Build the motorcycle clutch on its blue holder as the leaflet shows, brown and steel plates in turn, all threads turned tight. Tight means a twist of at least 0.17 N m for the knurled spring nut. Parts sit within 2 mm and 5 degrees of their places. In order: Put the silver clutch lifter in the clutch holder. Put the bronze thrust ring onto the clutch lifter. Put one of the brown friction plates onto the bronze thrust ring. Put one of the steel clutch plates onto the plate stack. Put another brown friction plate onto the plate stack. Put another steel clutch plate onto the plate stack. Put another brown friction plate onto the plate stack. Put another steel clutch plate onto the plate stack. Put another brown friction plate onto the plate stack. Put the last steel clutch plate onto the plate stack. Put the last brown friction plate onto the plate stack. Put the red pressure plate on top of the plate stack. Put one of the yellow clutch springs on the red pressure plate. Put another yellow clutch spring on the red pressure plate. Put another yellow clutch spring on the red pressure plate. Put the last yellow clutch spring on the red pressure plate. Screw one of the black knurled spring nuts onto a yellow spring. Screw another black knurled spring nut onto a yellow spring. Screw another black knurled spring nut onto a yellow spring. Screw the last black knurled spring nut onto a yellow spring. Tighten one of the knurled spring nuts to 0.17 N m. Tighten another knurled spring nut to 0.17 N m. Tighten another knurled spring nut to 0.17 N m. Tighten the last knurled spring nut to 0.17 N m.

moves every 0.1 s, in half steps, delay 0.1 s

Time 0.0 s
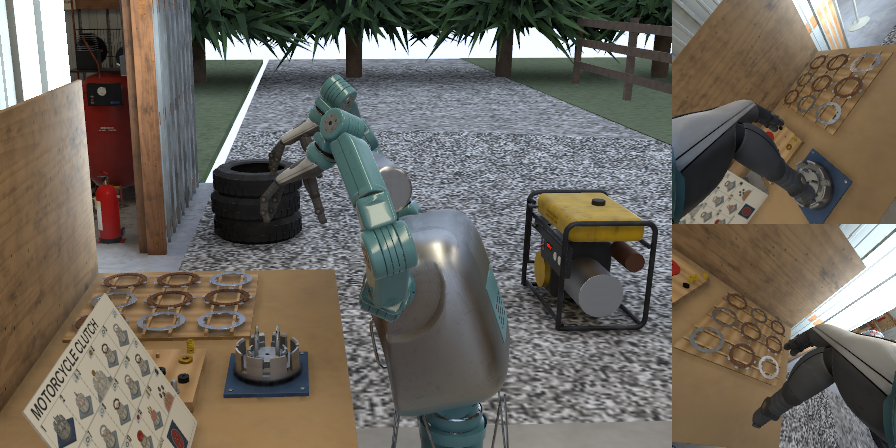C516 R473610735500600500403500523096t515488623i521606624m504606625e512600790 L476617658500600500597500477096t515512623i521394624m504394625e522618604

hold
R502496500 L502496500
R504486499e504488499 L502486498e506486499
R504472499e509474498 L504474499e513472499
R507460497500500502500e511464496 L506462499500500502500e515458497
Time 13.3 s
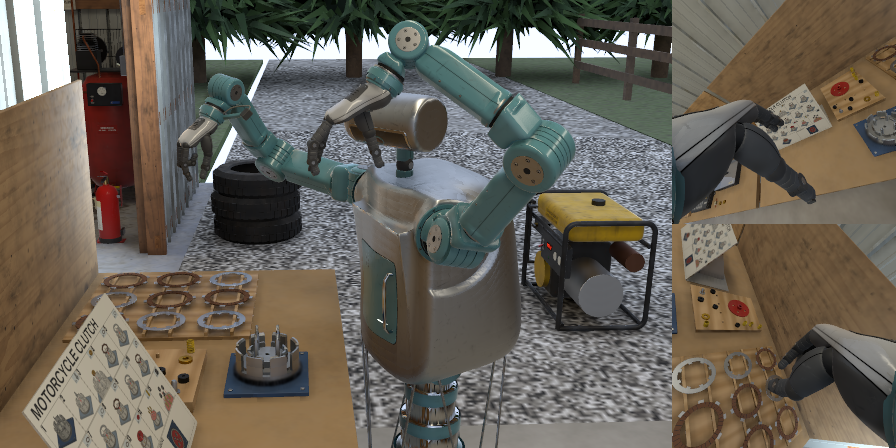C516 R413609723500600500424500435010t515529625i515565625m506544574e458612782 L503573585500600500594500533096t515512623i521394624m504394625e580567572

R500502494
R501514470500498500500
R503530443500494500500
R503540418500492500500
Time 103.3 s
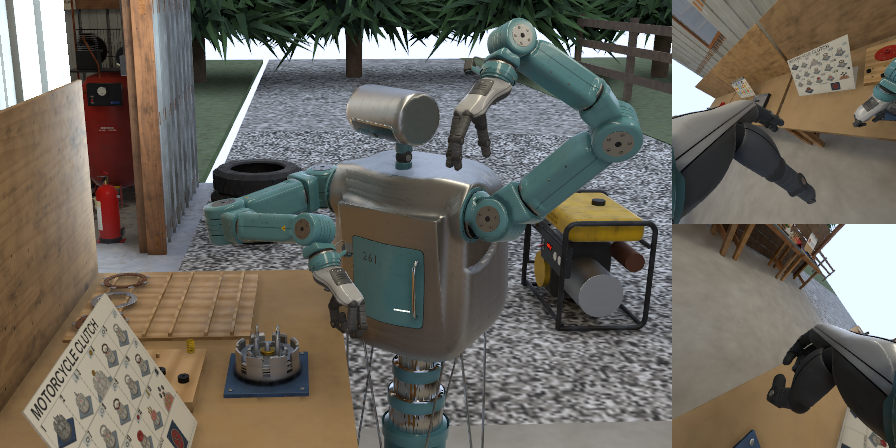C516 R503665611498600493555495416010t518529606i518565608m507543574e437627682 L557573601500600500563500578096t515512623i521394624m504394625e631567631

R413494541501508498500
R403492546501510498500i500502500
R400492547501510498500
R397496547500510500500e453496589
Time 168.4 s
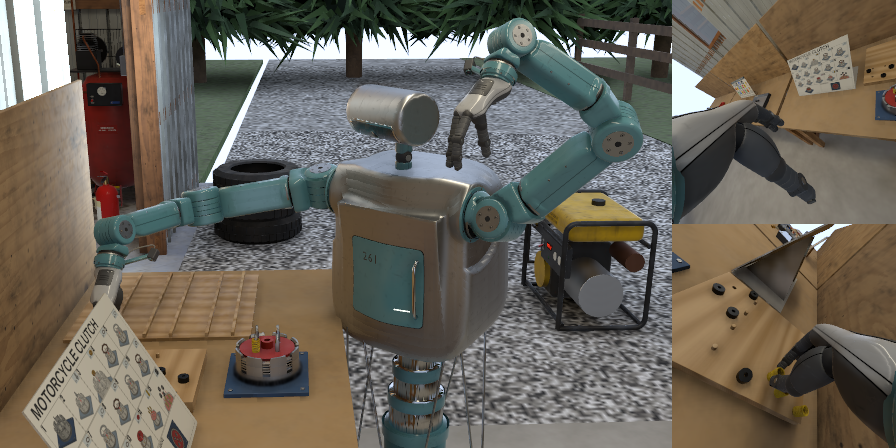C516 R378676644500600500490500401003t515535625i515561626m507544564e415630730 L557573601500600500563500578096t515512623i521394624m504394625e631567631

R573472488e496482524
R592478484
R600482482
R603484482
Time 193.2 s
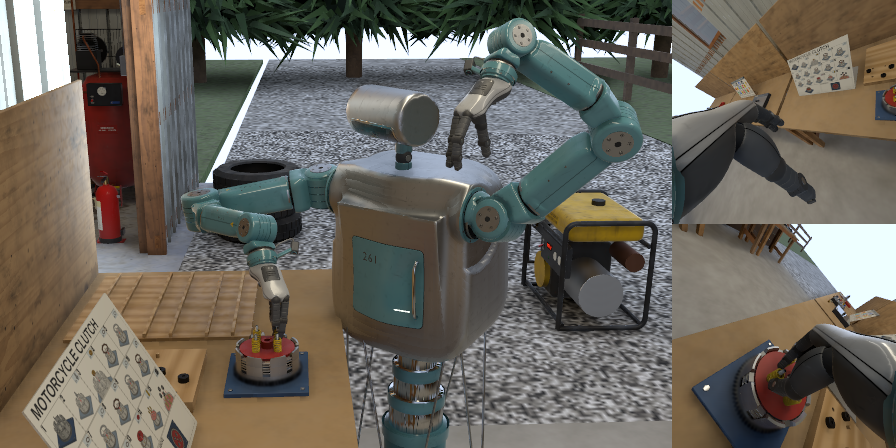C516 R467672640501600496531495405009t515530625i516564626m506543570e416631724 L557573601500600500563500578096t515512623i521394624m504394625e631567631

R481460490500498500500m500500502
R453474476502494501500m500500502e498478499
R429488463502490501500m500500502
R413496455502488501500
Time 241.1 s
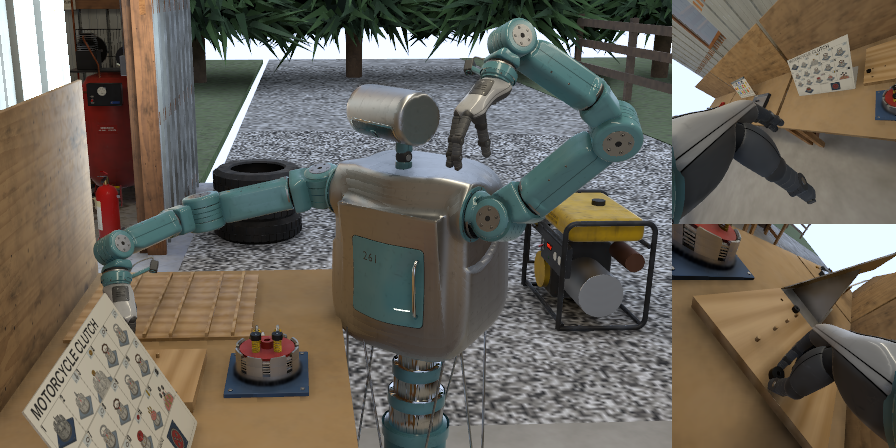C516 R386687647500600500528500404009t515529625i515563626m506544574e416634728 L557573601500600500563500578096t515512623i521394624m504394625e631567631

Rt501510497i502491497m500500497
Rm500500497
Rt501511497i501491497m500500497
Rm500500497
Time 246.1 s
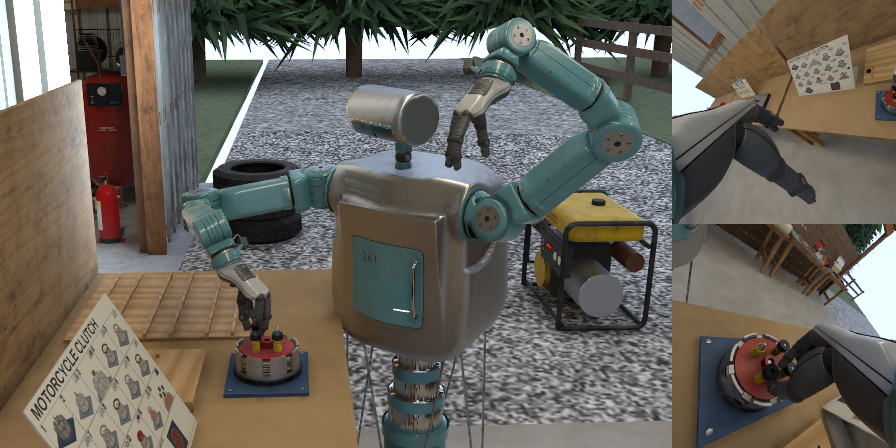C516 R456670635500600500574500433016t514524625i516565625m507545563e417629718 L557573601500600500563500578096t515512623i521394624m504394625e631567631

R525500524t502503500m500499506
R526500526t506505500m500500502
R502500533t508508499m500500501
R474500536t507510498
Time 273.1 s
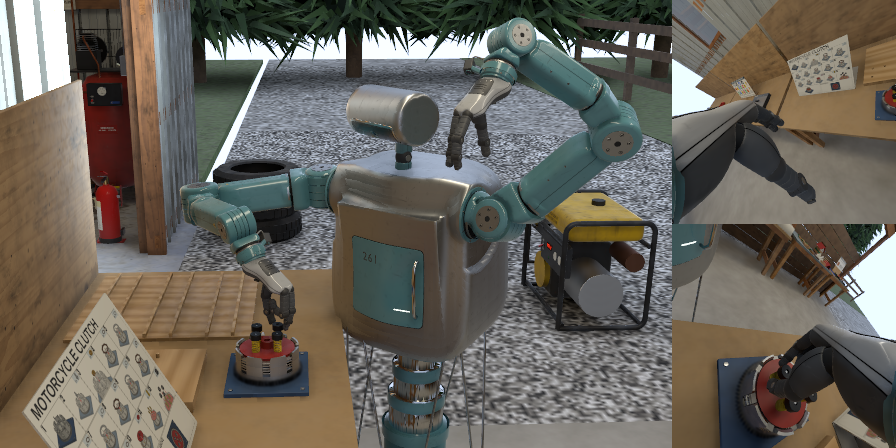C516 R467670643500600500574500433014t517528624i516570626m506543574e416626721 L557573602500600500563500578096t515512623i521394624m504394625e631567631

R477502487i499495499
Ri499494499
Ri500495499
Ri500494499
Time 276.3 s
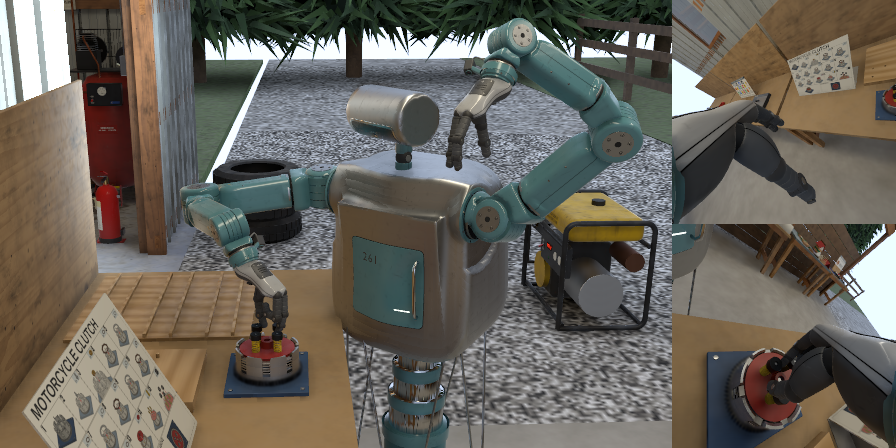C516 R464670638500600500574500433015t516526624i515568625m506543574e417626718 L557573601500600500563500578096t515512623i521394624m504394625e631567631

R527500510i500501500
R525500524i500501501
R526502526t505506500
R502500533t507509500
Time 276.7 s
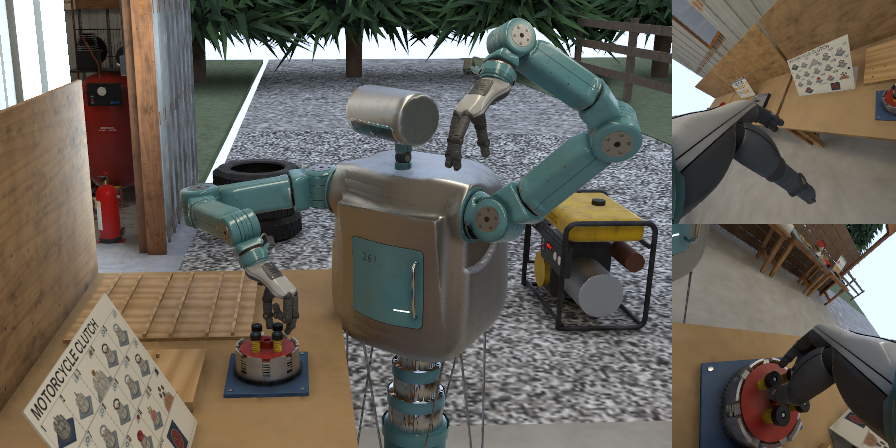C516 R470670638499600500574500432021t510519625i515568625m506543574e417626716 L557573601500600500563500578096t515512623i521394624m504394625e631567631

R474500536t506510499e489494546
R466500516t502504499
R473502490t499500500
R475502476t498498500
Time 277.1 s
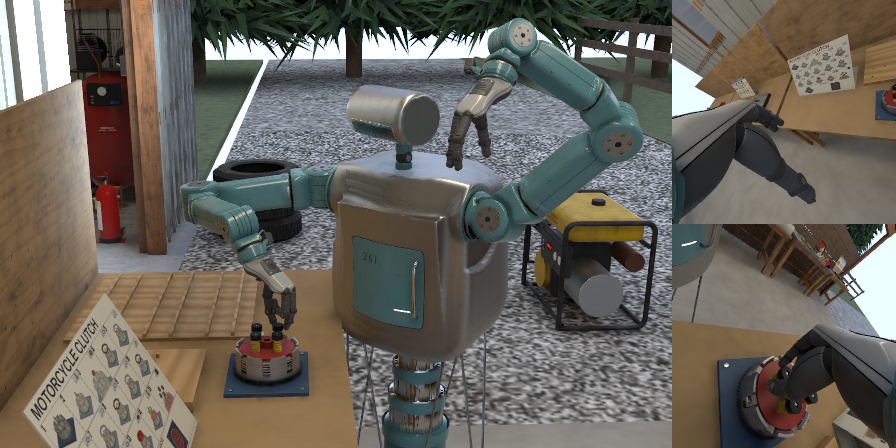C516 R467670644500600500574500433013t517528624i516569626m506543574e416625722 L557573601500600500563500578096t515512623i521394624m504394625e631567631

R474502474
R499502468i499494499
R529500467
R536498485i500498499
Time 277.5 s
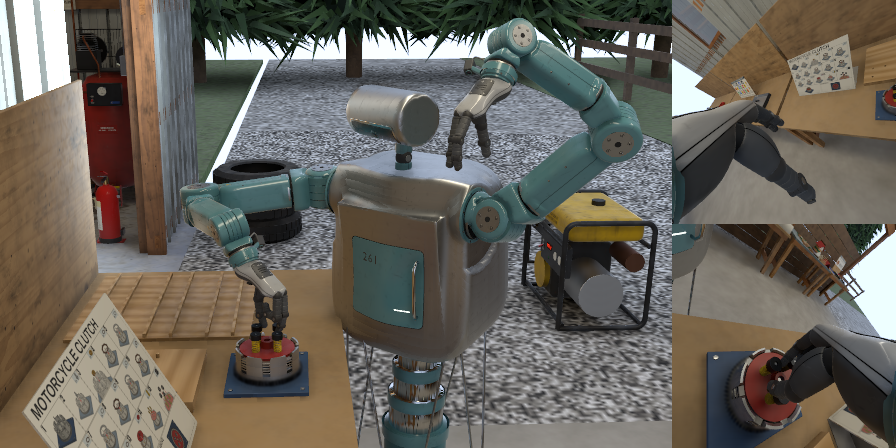C516 R464670638500600500574500433015t516526624i515569626m506543574e417626718 L557573601500600500563500578096t515512623i521394624m504394625e631567631

R527500510i500501500
R525500524i500501500
R526500526t506506500
R504500534t507508500
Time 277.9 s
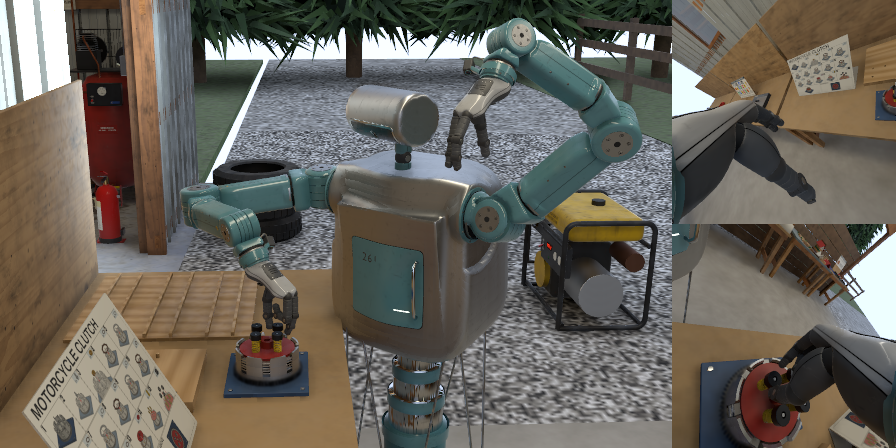C516 R470670638499600500574500432021t510520624i515568625m506543574e417626716 L557573601500600500563500578096t515512623i521394624m504394625e631567631

R474500536t506510499e490492544
R466502516t502504499e494496532
R473500490t499500500
R475500476t498498500
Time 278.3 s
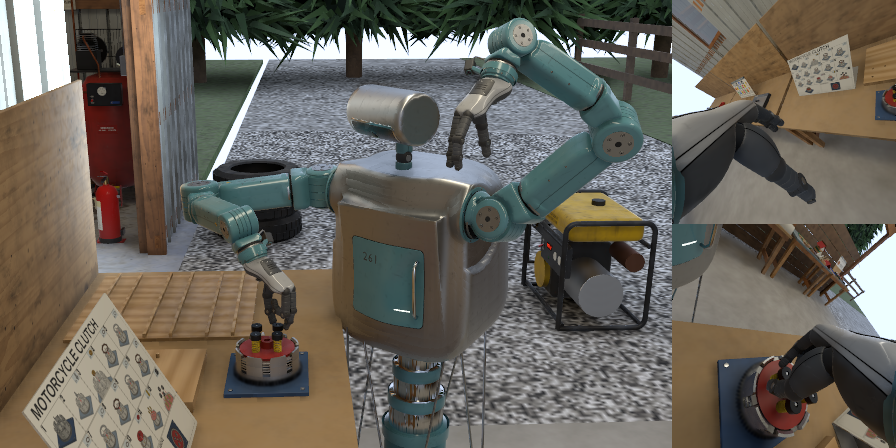C516 R467670644500600500574500433013t517528624i515569625m506543574e416625722 L557573601500600500563500578096t515512623i521394624m504394625e631567631

R473502472
R499502468i500494499
R529500467
R537498484i500499500
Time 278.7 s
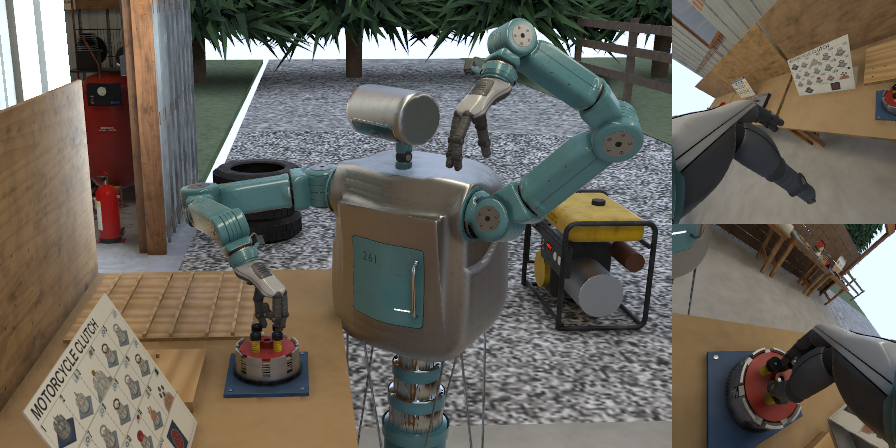C516 R464670638500600500574500433015t515526624i515569625m506543574e417626718 L557573601500600500563500578096t515512623i521394624m504394625e631567631

R527500510
R525500524t502504500
R525500528t506506500
R502500533t508509500e492496531
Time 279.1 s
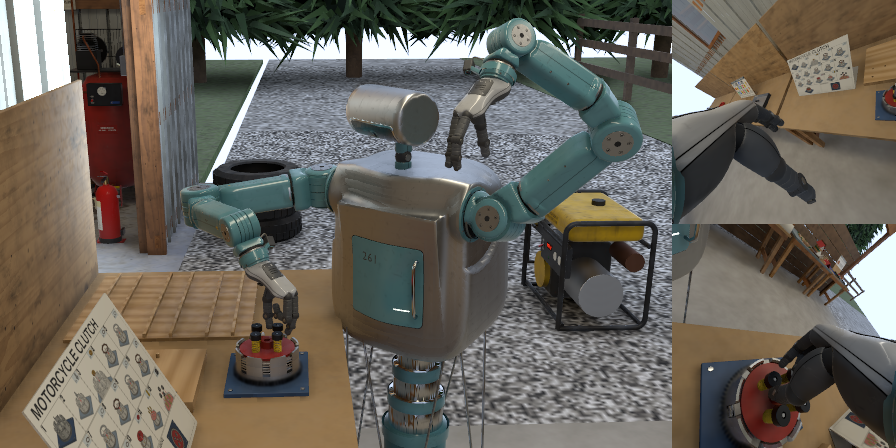C516 R470670638499600500574500432021t510519625i515568625m506543574e417626716 L557573601500600500563500578096t515512623i521394624m504394625e631567631

R474500536t507510499e489494546
R466500516t502504499
R473502490t499499500
R476502475t498498500
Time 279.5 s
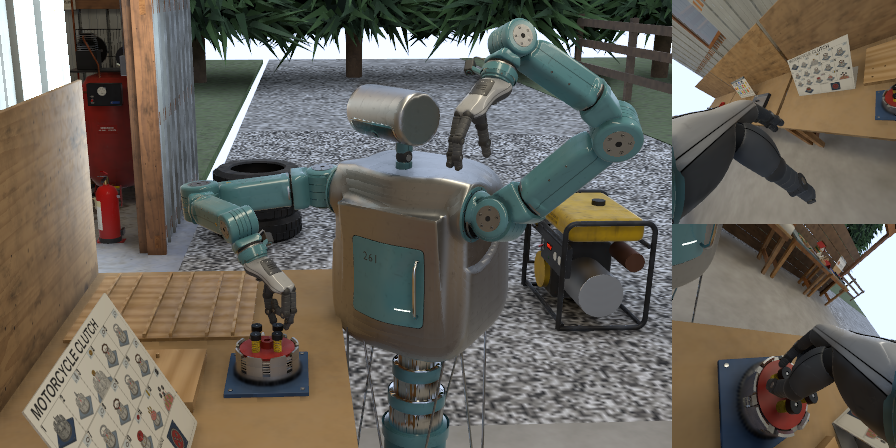C516 R467670644500600500574500433013t518528624i515569625m506543574e416625722 L557573601500600500563500578096t515512623i521394624m504394625e631567631

R470500476t498498500
R479500488i500495499
R492500497i500495499
R500500500i500495499
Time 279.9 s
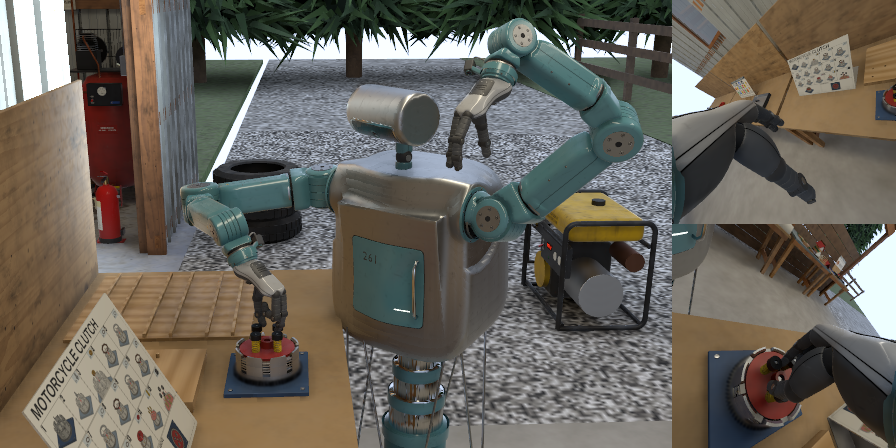C516 R463670640500600500574500433016t516526624i515570626m506543574e416626720 L557573601500600500563500578096t515512623i521394624m504394625e631567631

Ri500495499
R501500498i500495499
R519500482
R537500469i501496500
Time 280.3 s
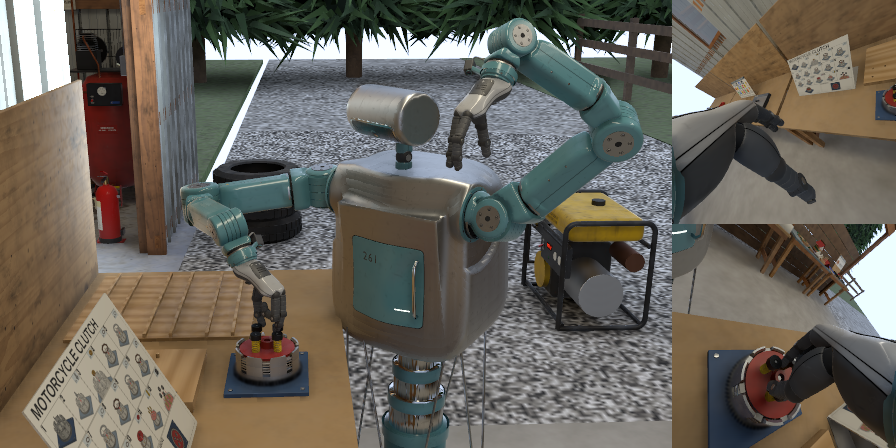C516 R463670640500600500574500432015t516526624i515568625m506543574e416626720 L557573601500600500563500578096t515512623i521394624m504394625e631567631

R537500484t499500500i501499500
R526500512i500502500
R526500526t502504500i500503500
R526500526t505506500e496494509
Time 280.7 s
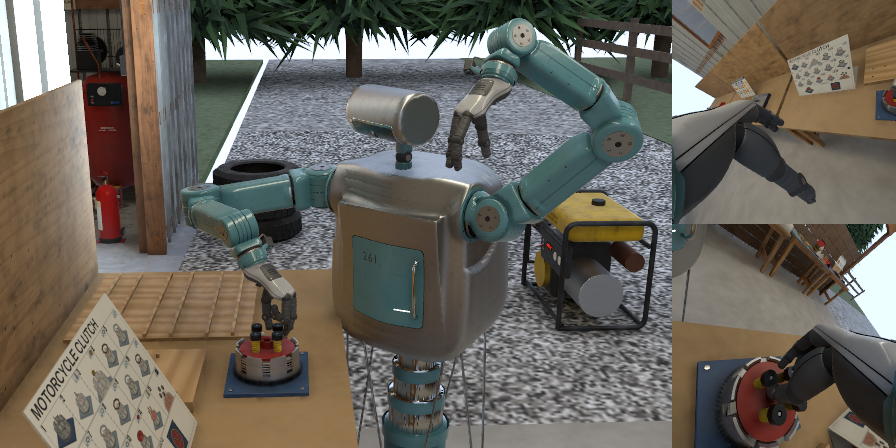C516 R469670637499600500574500432018t510521624i516565625m506543574e417626715 L557573601500600500563500578096t515512623i521394624m504394625e631567631

R502500533t507509500e492494531
R476500537t507511499e490494544
R466500516t503505499e494502532
R473502490t500499500e500504500
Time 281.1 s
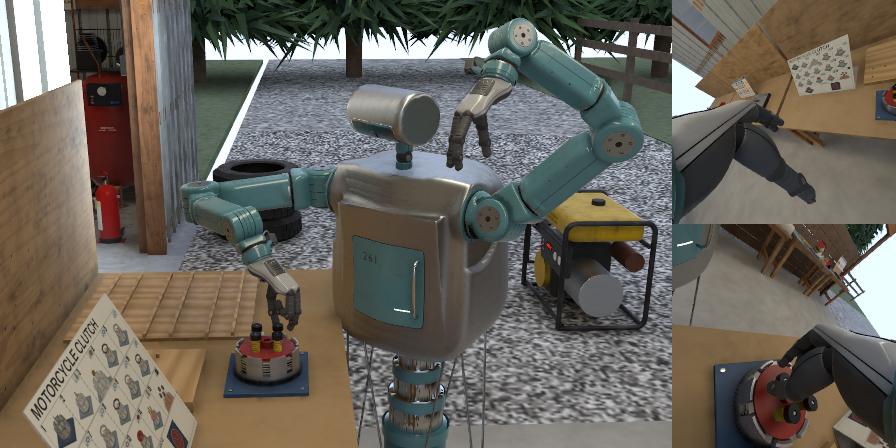C516 R469670643500600500574500432014t516527625i516568625m506543574e416625721 L558573601500600500563500578096t515512623i521394624m504394625e631567631

R476500475i499499500
R475500476i499497500
R496500488t499499500i499494500
R524502499
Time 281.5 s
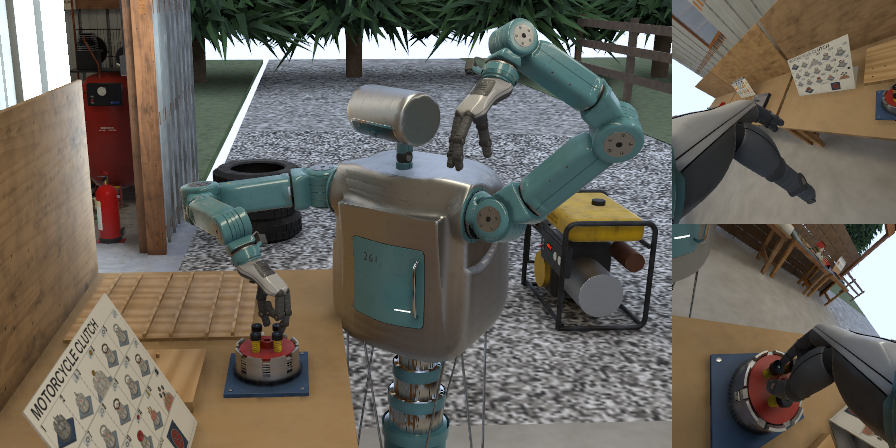C516 R464670640500600500574500433016t516527624i515571626m506543574e416625720 L558573601500600500563500578096t515512623i521394624m504394625e631567631

R525500502i500495500
hold
R500500500i500500499
Ri500502500
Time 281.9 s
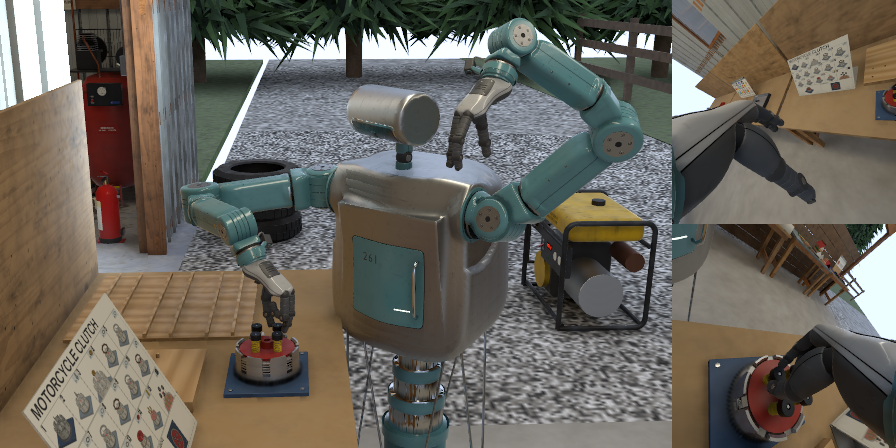C516 R467670640500600500574500432013t516526624i515566626m506543574e416625718 L557573601500600500563500578096t515512623i521394624m504394625e631567631

R502498501i500502500
R501486498
R500474500
R500470500
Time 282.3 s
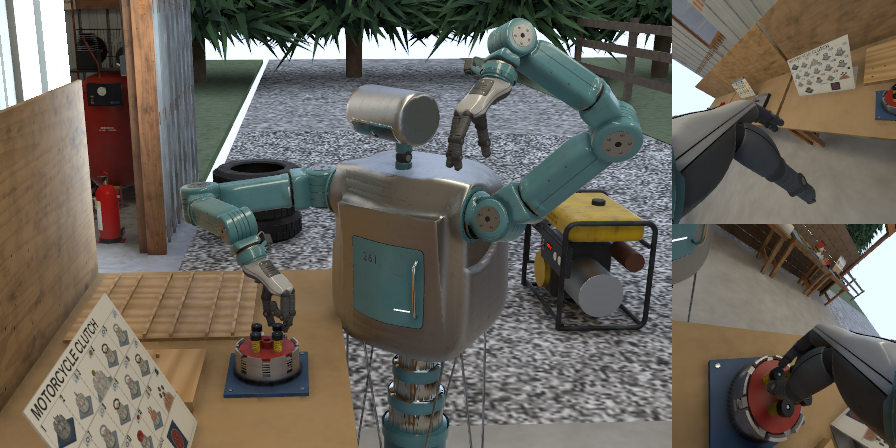C516 R467669640500600500574500432014t516526624i515567626m506543574e416625718 L557573601500600500563500578096t515512623i521394624m504394625e631567631

R500472500
R500482500
R500492500
hold
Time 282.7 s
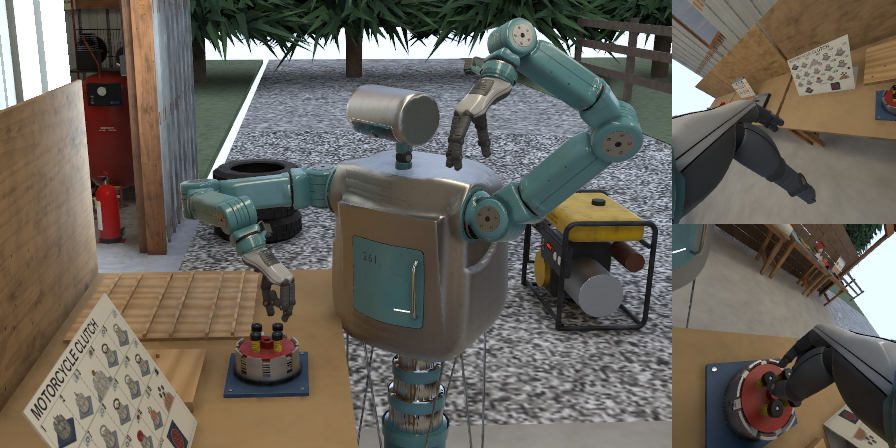C516 R467664640500600500574500432014t516526624i515567626m506543574e416623718 L557573601500600500563500578096t515512623i521394624m504394625e631567631

hold
Ri500501500
Rt499496501i500506501m500500504
Rt499484502i501517502m499505522
Rt500473501i504529501m498528544
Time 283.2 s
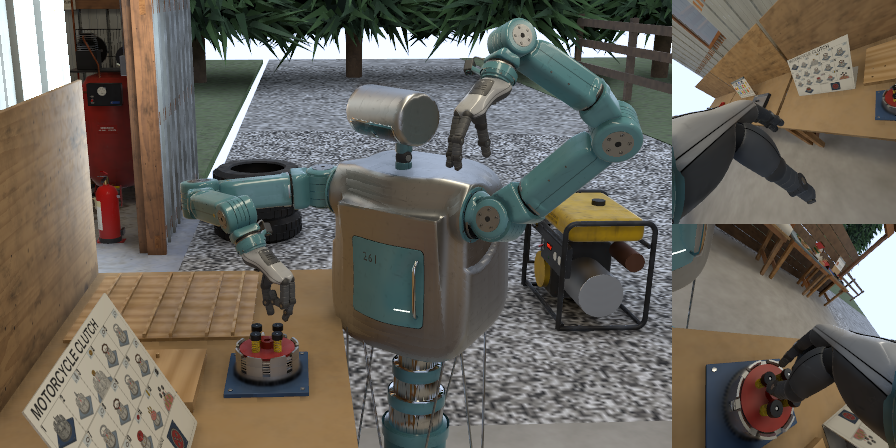C516 R467663640500600500574500432018t515524625i515571626m506543577e416622718 L557573601500600500563500578096t515512623i521394624m504394625e631567631

Rt500468498i507527499m498548545
Rt500476497i506520497m500556527
Ri505511497m502534507
Rm502519499
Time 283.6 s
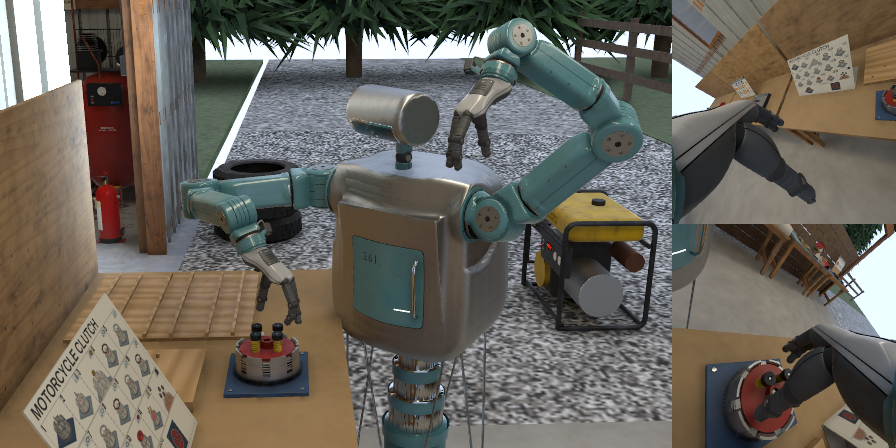C516 R467663640500600500574500432092t515491624i522602625m504595627e416622718 L557573601500600500563500578096t515512623i521394624m504394625e631567631

hold
hold
hold
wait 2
R500502500500490500500t500506501i500497501m500497500
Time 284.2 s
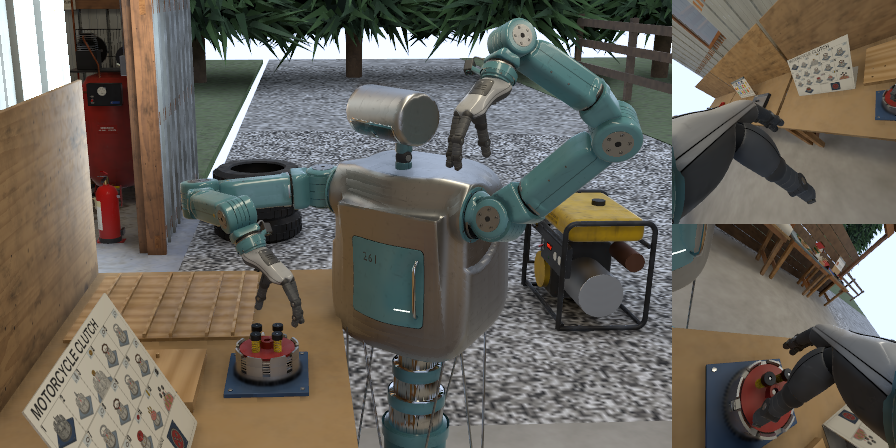C516 R467663640500600500574500432096t515488623i524606624m506606625e416622718 L557573601500600500563500578096t515512623i521394624m504394625e631567631

R500502500499482497500t500512501i500492501m500492500
R500502500499478497500t500515501i500488501m500487500
R500502500501478498500t500513500i500491499m500487500
R500500500501478498500t500512500i500495498m500488500
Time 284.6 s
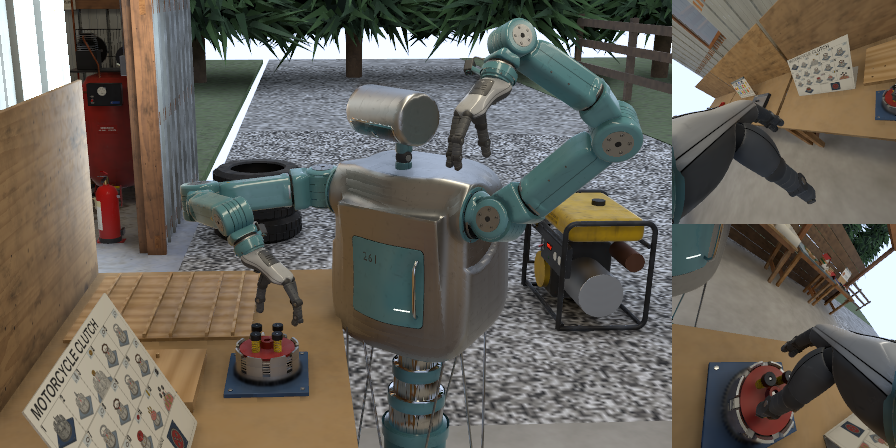C516 R467664640501600500580499441083t515499624i524597627m506598625e417624717 L557573601500600500563500578096t515512623i521394624m504394625e631567631

R500500500499480497500t500513500i500494499m500488500
R500502500499480497500t500515500i500489500m500488500e503500488
R498502499498478499500t500513500i500487500m500488500
R498500499498478499500t500510500i500488500m500488500
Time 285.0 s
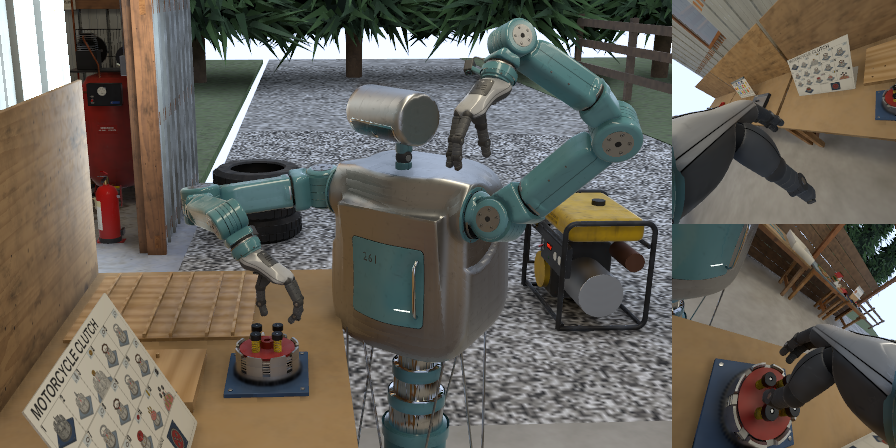C516 R468664640503600500589498454054t515515624i523587625m506583625e418625714 L557573601500600500563500578096t515512623i521394624m504394625e631567631

R500500500499478497500t500507500i500488500m500489500
R500502500501478498500t500502500i500489500m500495500
R500502500501480498500t500502500i500495500m501496500
R500502500499480497500t500499500i501500500m501500500
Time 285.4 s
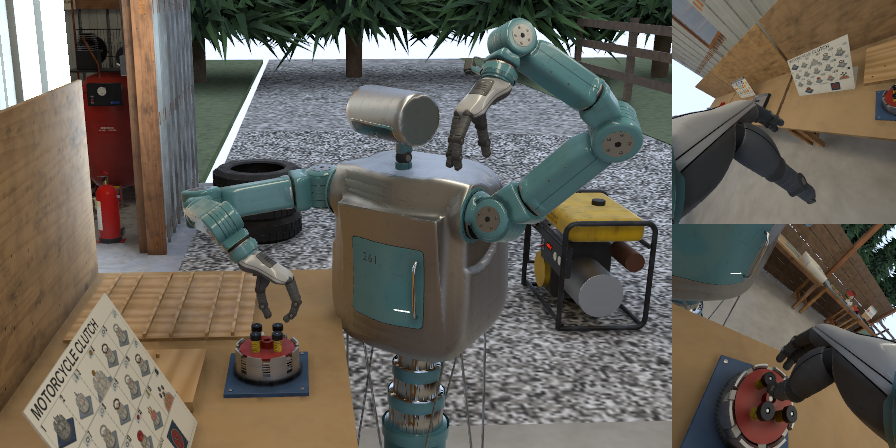C516 R467664640504600500595496469030t515525624i524571625m506570625e419626711 L557573601500600500563500578096t515512623i521394624m504394625e631567631

R500502500498478499500t501504499i500499499m500497499
R500500500500478500500t500501500i500498500m500499500
R500500500501478498500t500503500m500499500
R500502500499478497500t500506499i500497500m500498500
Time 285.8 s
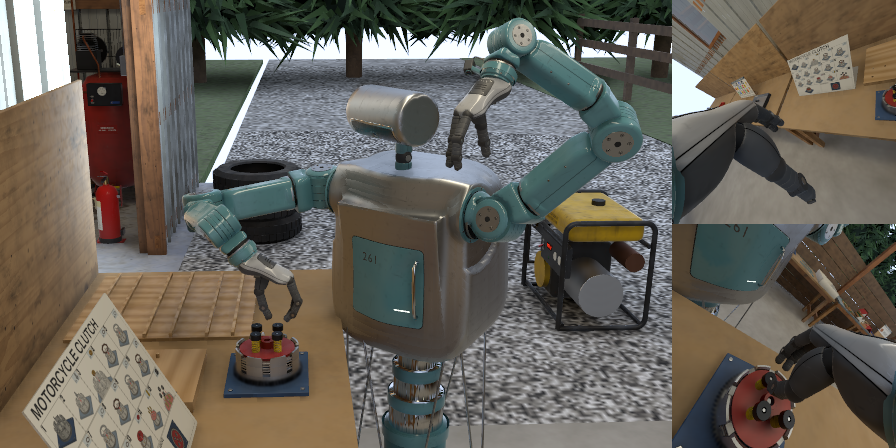C516 R467664640505600500599495484026t515527624i524569625m506567625e420627707 L557573601500600500563500578096t515512623i521394624m504394625e631567631

R498502499499480497500t500499500i500499500m500500501
R498502499499480497500
R500502500500478500500m500501500
R500502500500478500500
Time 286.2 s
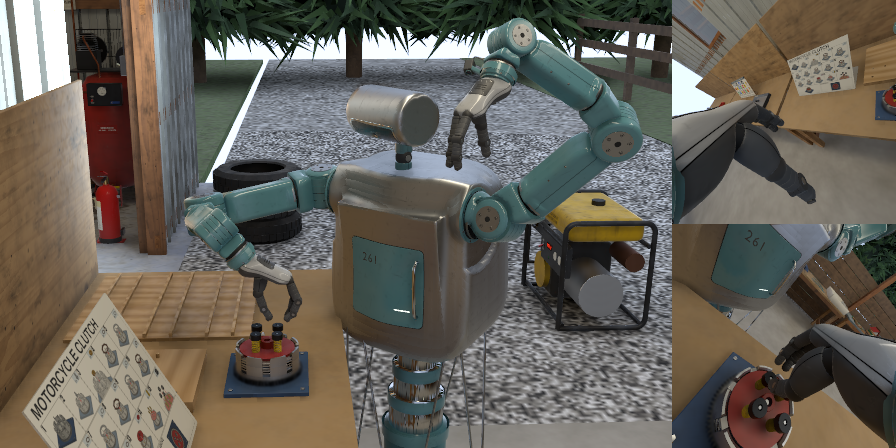C516 R467665640507600501600493500024t515528624i524567625m507567626e422628703 L557573601500600500563500578096t515512623i521394624m504394625e631567631

R500500500499478497500e509494482
R500500500499478497500
R500502500500480500500
R500514500500488500500
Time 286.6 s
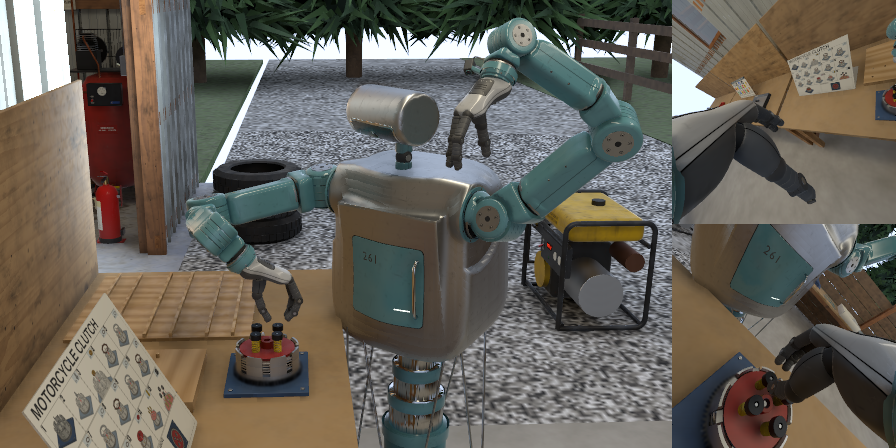C516 R467665640508600502598491516026t515526624i524567625m507567625e424628699 L557573601500600500563500578096t515512623i521394624m504394625e631567631

R500522500
R500524500
R500520500
R500512500
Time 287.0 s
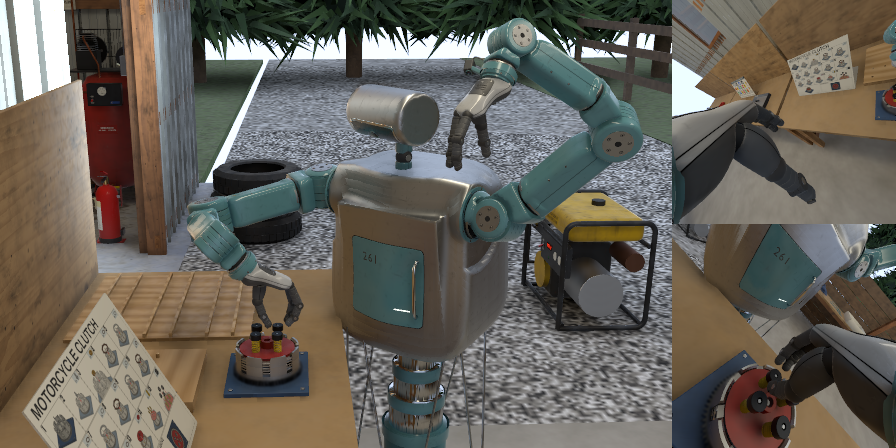C516 R467669640508600502597491522026t515526624i524567625m507567625e425630698 L557573601500600500563500578096t515512623i521394624m504394625e631567631

hold
hold
Rt500503500i500498500m500498500
Rt500505500i500496500m500495500
Ri500496500
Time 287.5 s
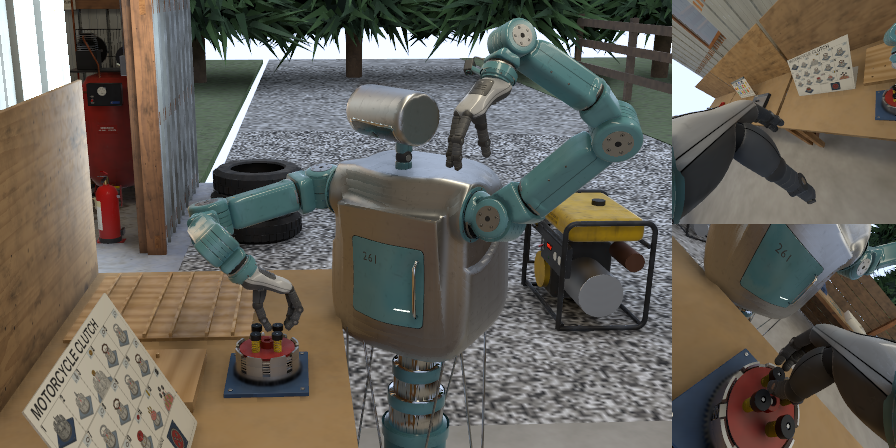C516 R467670640508600502597491522024t515527624i524566625m507567625e425630698 L557573601500600500563500578096t515512623i521394624m504394625e631567631

Rt500499500i500495500m500495500
Rt500499500i500495500m500495500
Ri500495500m500495500
Rt500502500i500499500m500499500
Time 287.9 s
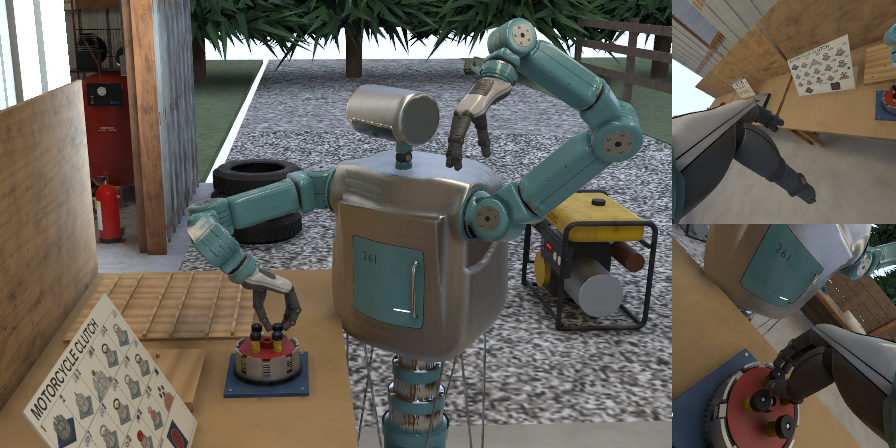C516 R467670640508600502597491522019t515527625i524561626m507561626e425630698 L557573601500600500563500578096t515512623i521394624m504394625e631567631

Rt501511498i499497499m500497498
Rt502519494i499494497m499493496
Rt502523492i498490496m499490495
hold
Ri498489496m499489495
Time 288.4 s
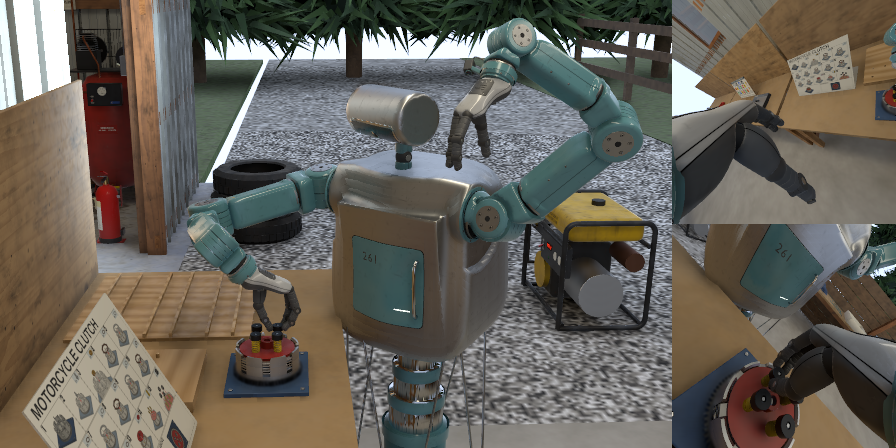C516 R467670640508600502597491522014t514531624i524560625m506560625e425630698 L557573601500600500563500578096t515512623i521394624m504394625e631567631

Rt503521493
hold
R500500500500502500500
R500498500500514500500
R502498501500526500500
R502500501500532500500
R500500500500534500500
